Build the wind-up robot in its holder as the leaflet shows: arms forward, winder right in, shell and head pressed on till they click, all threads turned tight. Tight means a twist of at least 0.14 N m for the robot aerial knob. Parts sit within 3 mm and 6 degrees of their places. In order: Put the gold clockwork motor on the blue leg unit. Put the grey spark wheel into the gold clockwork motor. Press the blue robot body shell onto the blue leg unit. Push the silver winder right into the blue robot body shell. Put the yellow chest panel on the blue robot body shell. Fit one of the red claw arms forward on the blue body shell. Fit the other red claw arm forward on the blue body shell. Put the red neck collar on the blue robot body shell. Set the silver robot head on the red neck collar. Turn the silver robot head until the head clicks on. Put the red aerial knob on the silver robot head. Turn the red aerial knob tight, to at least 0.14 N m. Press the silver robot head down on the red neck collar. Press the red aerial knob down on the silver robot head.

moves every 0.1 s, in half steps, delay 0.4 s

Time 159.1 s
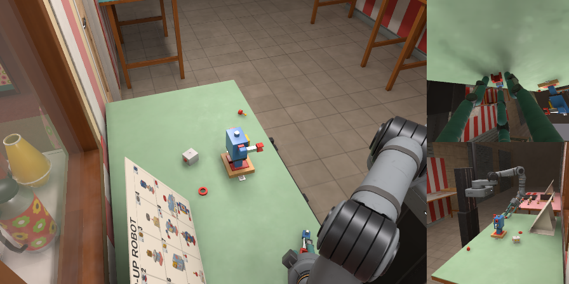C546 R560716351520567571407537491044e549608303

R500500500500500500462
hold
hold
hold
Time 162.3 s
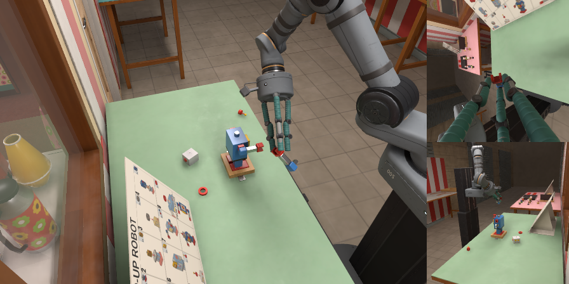C546 R543660402501560420422551537030e565569435

R500508540468544521500
R499510538468546521500
R499512534469546518500
R498512532471548517500
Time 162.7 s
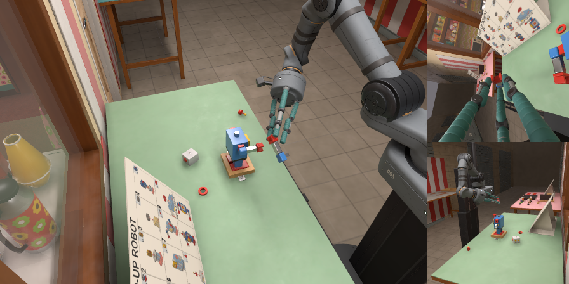C546 R542661413466532411427551546030e577583457

R498510530472548516500
R498510528474550515500
R497510526475550513500
R495510525475552508500
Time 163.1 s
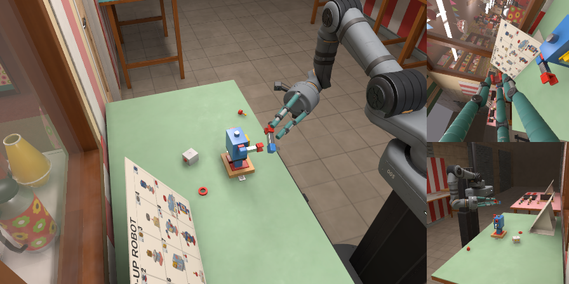C546 R542664422431499428439554558030e595608474

R493508526477552503500
R489506528479552497500
R485504532478552493500e526556480
R478504545478550484500e503530480
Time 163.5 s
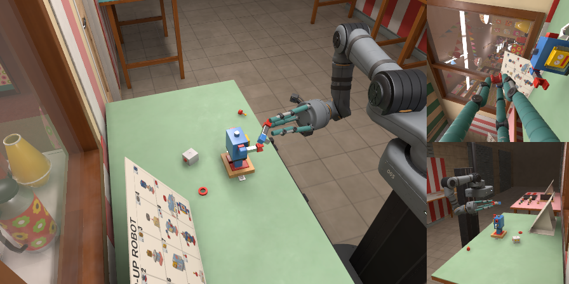C546 R541666428410478461456560567030e608628476

R472510559477546476500e477492485
R463526577476540474500e434460484
R457544592475534477500e395450479
R455564592478530489500
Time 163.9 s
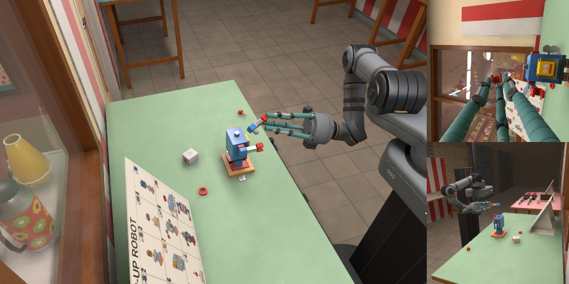C546 R539667434403476499482571568030e614639473

R461576583486528498500
R472574555491520505500
R483562524495512503500
R495538496498506501500
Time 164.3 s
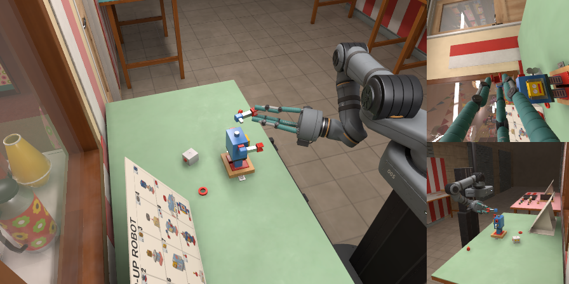C546 R530674453406499533518583552030e595631468

R504514478
R505502479
hold
hold
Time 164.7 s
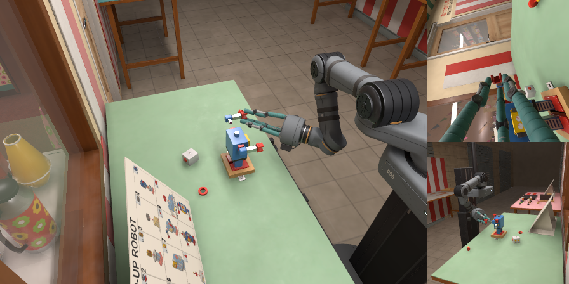C546 R525689462410499545522587545030e586641461

hold
hold
R503498496
R504496494499502503500
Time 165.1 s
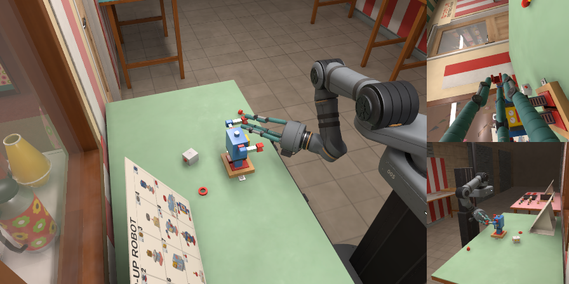C546 R526690459411500545522587545030e587642460

R503496492
R504498489
R504500489
R504500489
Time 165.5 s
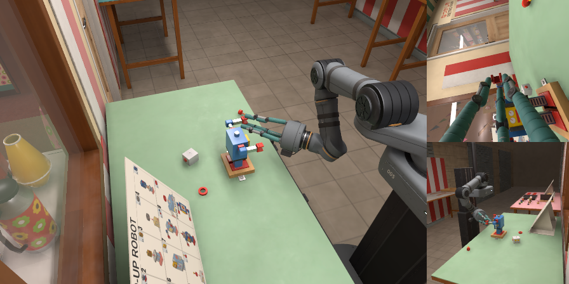C546 R526690459411499545522587545030e587642460

R502500490
R501500493
hold
hold
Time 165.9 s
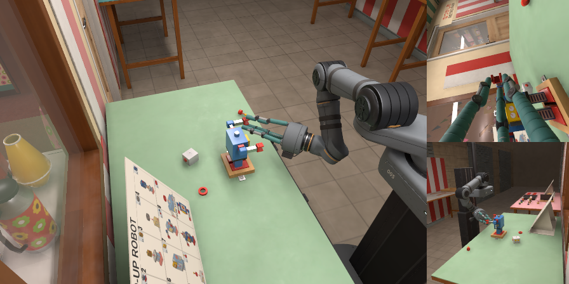C546 R527689457411499546522587544030e588643459

R502500499500498500500
R502500495
R503500492
R504500489
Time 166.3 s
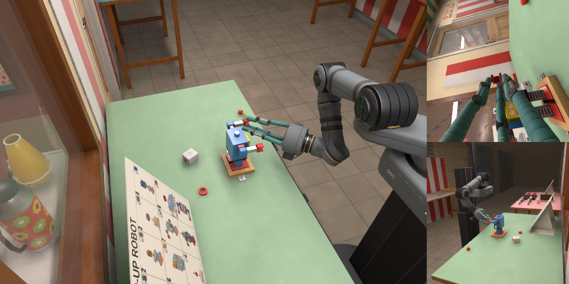C546 R527689455411499546522587544030e589644458

R504500489
R504500489
R504500489
hold
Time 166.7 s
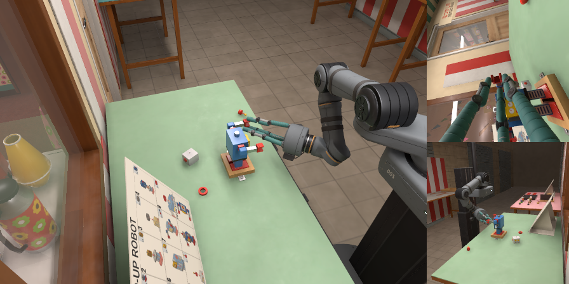C546 R528689454411499545522587544030e590644458

R501500497
R501500497
hold
hold
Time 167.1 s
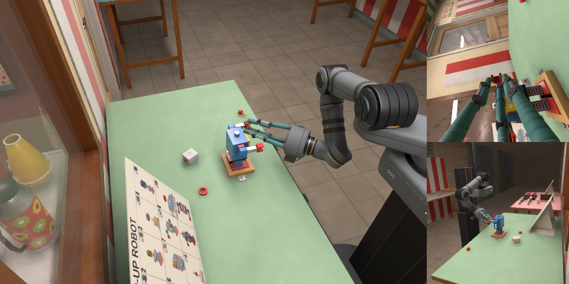C546 R528689452411499545522587544030e591645457

R501500497500500500510
R501500497500500500509
R500500500
hold
R502502499
